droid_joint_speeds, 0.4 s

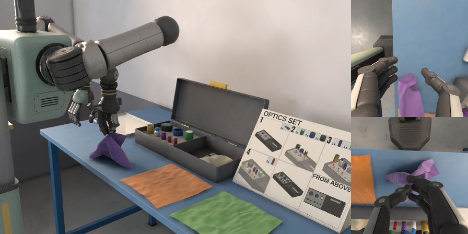R joints 108 11 -108 127 -68 6 110, 347 -15 142, -1 0 -100, -6 100 0, 0, tips 0 -4 142, 23 2 144, 0 11 147, -23 2 144. L joints 109 46 -116 137 -73 3 -5, 353 203 130, -5 0 -100, 100 -5 -5, 52, tips 0 35 145, 23 -34 147, 0 -34 147, -23 -34 147. Torso joints 791. Base. Camera -431 -1202 647, 66 69 -30, 72 -69 2

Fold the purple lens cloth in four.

[-0.03, -0.08, -0.06, 0.16, 0.06, -0.13, -0.02, 1.00, 0.000, 0.000, 0.000, 0.000, 0.000, 0.000, 0.000, 0.000, 0.000, 0.000, 0.000, 0.000, -0.11, -0.28, -0.01, -0.12, 0.11, 0.08, 0.15, 0.59, 0.000, 0.000, 0.000, 0.000, 0.000, 0.000, 0.000, 0.000, 0.000, 0.000, 0.000, 0.000, 0.000, 0.000, 0.000, 0.000]
